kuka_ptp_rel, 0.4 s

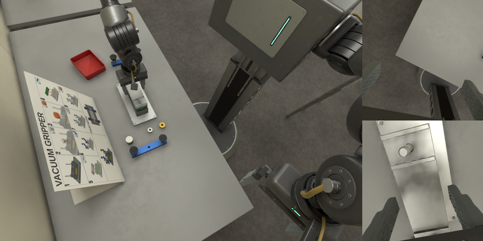R joints 90 33 -116 111 -66 -9 -88, 458 -238 108, 0 0 -100, 96 -27 0, 68. L joints 138 33 -133 94 -74 37 141, 533 342 434, 0 0 -100, 0 -100 0, 110. Torso joints 839. Base. Camera 714 206 840, -38 -25 -89, -73 67 12

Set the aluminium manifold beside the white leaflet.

R: PTP_REL {A1 -0.40, A2 -0.09, A3 -0.05, A4 -0.39, A5 0.21, A6 -0.24, A7 -0.29}
